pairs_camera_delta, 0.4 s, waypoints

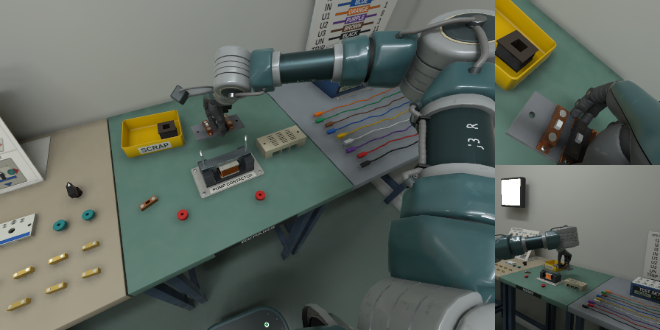R -84 -115 595, 0 62 79, -43 -71 56, 52, tips 15 12 124, 24 79 125, 6 80 125, -9 40 58, -21 39 53. Base. Camera 483, 0 -62 -79

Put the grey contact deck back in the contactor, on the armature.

position x=+20 y=+19 z=-93 rotation rx=-0.2 ry=+0.1 rz=-0.1 grip=-15 thumb thumb_x=+2 thumb_y=+27 thumb_z=-5 index index_x=-1 index_y=-14 index_z=-2 middle middle_x=+0 middle_y=-14 middle_z=-3 ring ring_x=-1 ring_y=+1 ring_z=-2 little little_x=+0 little_y=+1 little_z=-1 | base forward=+0 left=+0 turn_left=+0.0
